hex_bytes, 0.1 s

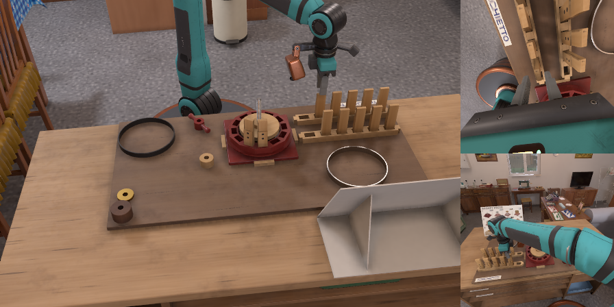R 243 905 1315, 0 100 0, 9 0 -100, 30. Camera 1049, -3 66 75, 100 4 0

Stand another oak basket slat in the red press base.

80A80A865800800800BA5
